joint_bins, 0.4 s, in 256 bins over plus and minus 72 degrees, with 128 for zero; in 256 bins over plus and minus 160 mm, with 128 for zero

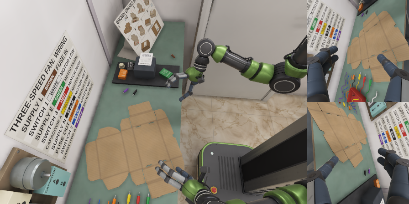R joints 17 -8 113 34 -104 -29, 502 -175 1021, 69 57 -44, 61 -14 78, 92, tips 0 -55 145, 12 54 147, -12 54 147. L joints 17 -7 117 35 -108 -26, 502 179 1050, 69 -57 -44, -61 -14 -78, 92, tips 0 55 145, 12 -54 147, -12 -54 147. Torso joints 757. Base. Camera 523 309 1706, 9 -52 -85, -99 -12 -4

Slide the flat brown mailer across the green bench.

121 134 122 123 134 136 186 128 128 128 128 128 128 128 128 128 127 132 121 123 133 129 187 128 128 128 128 128 128 128 128 128 128 128 128 128
